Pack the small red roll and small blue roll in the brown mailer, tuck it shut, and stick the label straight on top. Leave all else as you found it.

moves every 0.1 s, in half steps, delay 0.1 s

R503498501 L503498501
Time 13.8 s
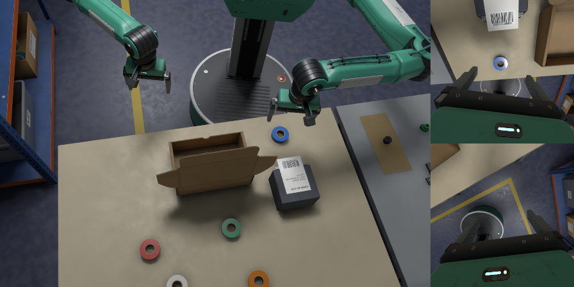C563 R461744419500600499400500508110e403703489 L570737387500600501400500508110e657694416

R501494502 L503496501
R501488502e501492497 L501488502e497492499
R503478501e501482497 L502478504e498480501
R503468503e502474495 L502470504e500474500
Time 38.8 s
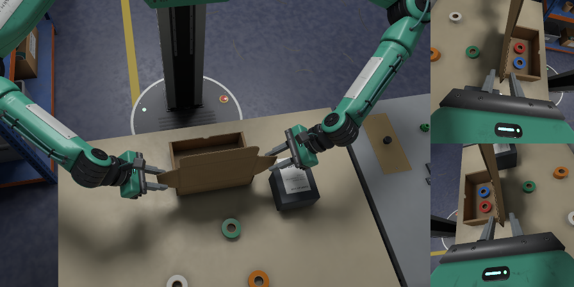C563 R480734336570571514519500402033e369679385 L551735351431571487482500598032e638663430

hold
L498498502
R500498502498500500468 L498498502498500500468
hold
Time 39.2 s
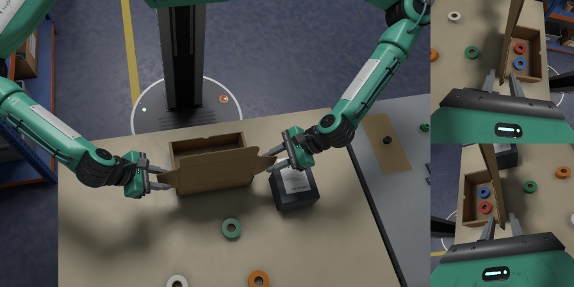C563 R481735337569571514519500402033e370680385 L550736350431571487481500598032e637664430

L498500502
hold
hold
hold
hold
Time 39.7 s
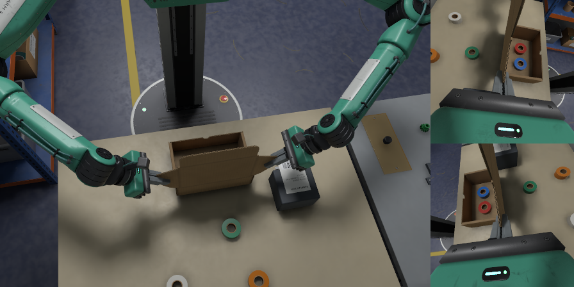C563 R481735337569571513519499402002e370679385 L550736350431571487481500598002e637664430

hold
R499496504
hold
L500500502500500500500
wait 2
R501498504502510500500 L499500504500490500500e502492500
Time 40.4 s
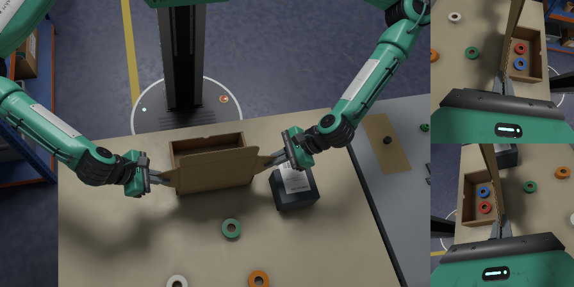C563 R481735337569571513519499402002e369679385 L550736350430571487481500598002e637664430

R499498508502520500500 L497500507500480500500e507486507
R498498512500528500500 L496500511500472500500
R500498512500534500500 L496500511500466498500
R500500512500536500500 L496502511500464498500
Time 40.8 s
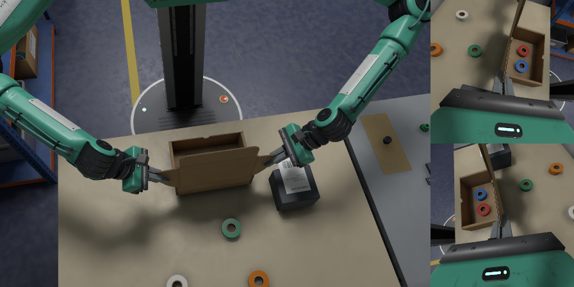C563 R480735338570571503506499400002e366678388 L549736351433570478468500595002e639661432

R502498512500536500500 L496502511500464498500
R502498512500534500500 L496502511500464498500
R502500512500532500500 L496502511500468498500e504510510
R502500514500534500500 L494502511498468498500
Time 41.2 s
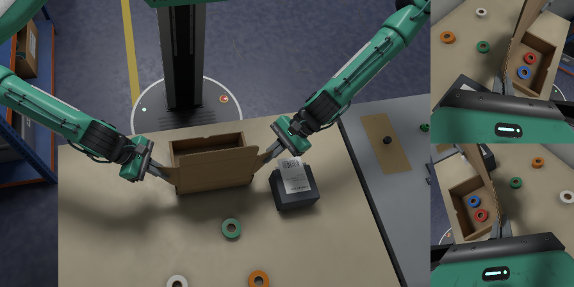C563 R481735341569570484479499402002e362677391 L548736354441570460444500583002e641655433

R504500516498536500500 L494504511496464499500
R504500516498536498500 L494504511494462499500
R504502516496534499500 L494504511494462499500
R504504514496534499500 L493504509494464499500
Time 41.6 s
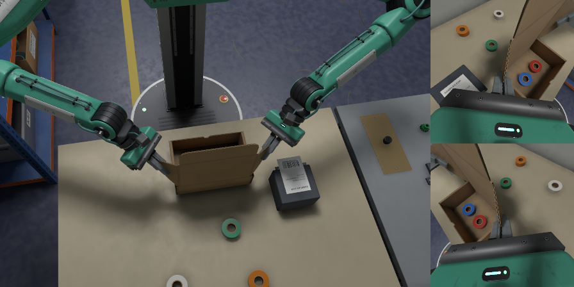C563 R481734343563569464454497411002e361684397 L546736356454569445425502566002e641668441

R504504514495536497500 L493504507492464499500
R506504513495536497500e525556529 L493504507490464502500
R506504513493536495500e531556528 L493504509490464502500
R506506513493534495500 L493506509488464502500
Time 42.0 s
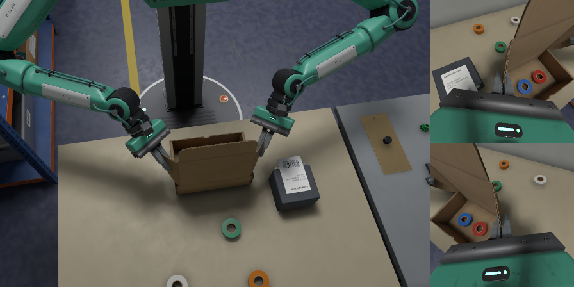C563 R482735346553565445432494427002e365696404 L544736358470566431410504543002e637683446

R504506514493534495500 L493506509488464502500
R504506516493534493500 L491506509488464502500
R506508513493534493500 L493506507486464504500
R506508513491534491500 L493508509486466504500e454558503
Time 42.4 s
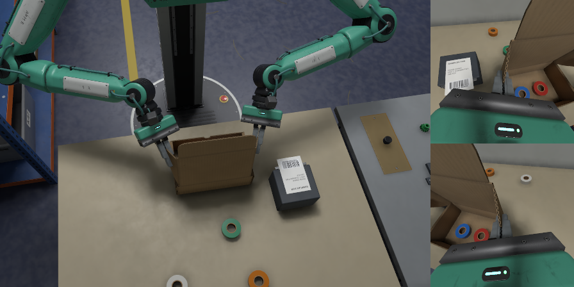C563 R484736349539558428415494448002e373710412 L542737360489559420402505517002e629697448

R504510514491532491500 L493508509484466504500e452554503
R504510514488530490500 L493510509483466505500
R504512514488530488500 L493510509481468505500
R502514516484528486500 L496512511478472503500
